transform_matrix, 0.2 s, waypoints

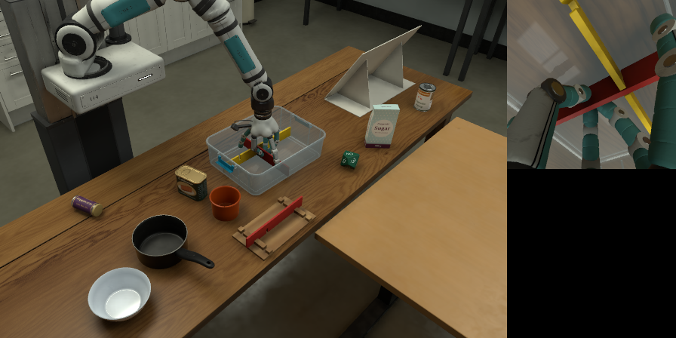R 462 389 39, 5 3 -100, 1 100 3, 12, tips 0 -15 146, 91 -29 144, 8 11 147, -9 10 147, -91 -30 145. Base. Camera 1314 -550 1011, -53 55 -64, 71 70 1
matrix: -0.998 0.011 0.055 0.462 0.013 1.000 0.027 0.389 -0.054 0.028 -0.998 0.039; gripper: 0.012; thumb: 0.000 -0.015 0.146; index: 0.091 -0.029 0.144; middle: 0.008 0.011 0.147; ring: -0.009 0.010 0.147; little: -0.091 -0.030 0.145
base: 0.000 0.000 0.000

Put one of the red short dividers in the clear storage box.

matrix: -0.998 0.011 0.055 0.462 0.013 1.000 0.027 0.389 -0.055 0.028 -0.998 0.039; gripper: 0.026; thumb: 0.000 -0.022 0.147; index: 0.104 -0.033 0.136; middle: 0.012 0.017 0.147; ring: -0.012 0.016 0.147; little: -0.104 -0.034 0.137
